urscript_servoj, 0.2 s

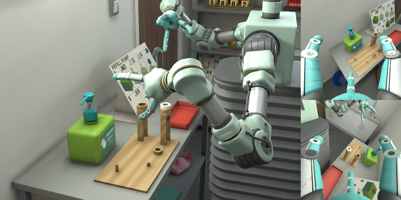R joints 61 36 -29 105 -88 103 -149, 416 -82 405, -27 89 -36, 96 22 -18, 142, tips 0 -82 147, 71 41 147, -71 41 147. L joints -9 57 61 111 -106 107 -131, 369 472 375, 74 -53 -42, -44 -85 31, 142, tips 0 82 147, 71 -41 147, -71 -41 147. Torso joints 387. Base. Camera 5 1508 813, 28 -88 -40, -95 -30 -1
servoj([1.0573, 0.6241, -0.5013, 1.8274, -1.5360, 1.7976, -2.5941]) # right
rq_move(0) # right
set_thumb([0.000, -0.082, 0.147]) # right
set_index([0.071, 0.041, 0.147]) # right
set_middle([-0.071, 0.041, 0.147]) # right
servoj([-0.1588, 1.0028, 1.0680, 1.9458, -1.8587, 1.8733, -2.2830]) # left
rq_move(0) # left
set_thumb([0.000, 0.082, 0.147]) # left
set_index([0.071, -0.041, 0.147]) # left
set_middle([-0.071, -0.041, 0.147]) # left
set_torso([0.387])
set_base([0.000, 0.000, 0.0000])

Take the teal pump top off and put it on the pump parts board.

servoj([1.0610, 0.6182, -0.5055, 1.8272, -1.5401, 1.7954, -2.5883]) # right
servoj([-0.1610, 1.0029, 1.0677, 1.9350, -1.8570, 1.8741, -2.2929]) # left
set_base([0.001, 0.029, 0.0095])
